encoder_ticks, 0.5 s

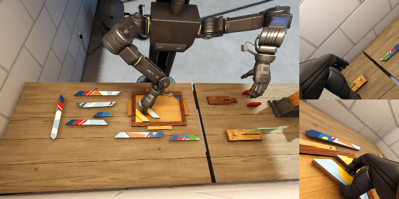R joints 118 16 -137 116 68 -76 144, 492 -132 27, 7 -5 -100, 73 -68 9, 28, tips 12 18 104, 20 58 105, 5 58 105, -8 35 47, -18 35 43. L joints 151 59 -125 107 -82 73 -137, 501 279 312, 0 0 -100, -100 0 0, 81, tips 13 10 103, 18 -89 104, 3 -90 105, -11 -90 102, -24 -88 86. Torso joints 614. Base. Camera 863 -179 826, -48 6 -87, 0 100 7
3385,2231,490,3370,2822,1182,3690,28,12,18,104,20,58,105,5,58,105,-8,35,47,-18,35,43,3763,2716,621,3263,1111,2874,491,81,13,10,103,18,-89,104,3,-90,105,-11,-90,102,-24,-88,86,614,0,0,2048

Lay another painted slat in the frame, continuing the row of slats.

3405,2202,434,3349,2788,1182,3714,47,12,9,104,20,69,105,5,68,105,-8,34,53,-18,33,47,3764,2715,621,3261,1112,2875,490,81,13,10,103,18,-89,104,3,-90,105,-11,-90,102,-24,-88,86,613,0,0,2048
